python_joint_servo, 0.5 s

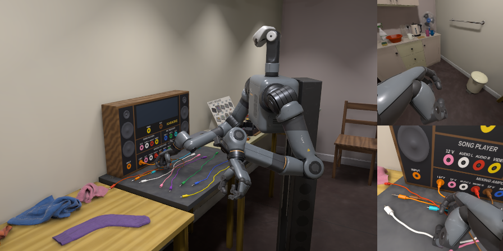R joints 14 34 -41 90 3 -56 103, 605 -201 28, 22 39 -89, 73 -68 -12, 14, tips 17 25 108, 26 67 109, 6 44 75, -13 40 67. L joints -26 16 9 137 -22 -104 126, 316 498 210, 50 24 -83, 60 -79 13, 10, tips 17 -27 108, 26 -65 109, 6 -44 75, -13 -40 67. Torso joints 772. Base. Camera 442 1436 702, 0 -97 -25, -100 0 -1
right.servo_j([0.247, 0.600, -0.708, 1.574, 0.058, -0.969, 1.803])
right.gripper.move(0.014)
right.move_thumb(0.017, 0.025, 0.108)
right.move_index(0.026, 0.067, 0.109)
right.move_middle(0.006, 0.044, 0.075)
right.move_ring(-0.013, 0.040, 0.067)
left.servo_j([-0.451, 0.277, 0.155, 2.385, -0.379, -1.812, 2.193])
left.gripper.move(0.010)
left.move_thumb(0.017, -0.027, 0.108)
left.move_index(0.026, -0.065, 0.109)
left.move_middle(0.006, -0.044, 0.075)
left.move_ring(-0.013, -0.040, 0.067)
torso.move(0.772)
base.move(0.000, 0.000, 0.000)

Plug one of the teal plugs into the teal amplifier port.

right.servo_j([0.317, 0.561, -0.710, 1.464, 0.085, -0.937, 1.779])
right.gripper.move(0.005)
right.move_thumb(0.019, 0.033, 0.105)
right.move_index(0.026, 0.059, 0.106)
right.move_middle(0.006, 0.044, 0.073)
right.move_ring(-0.013, 0.040, 0.064)
left.gripper.move(0.011)
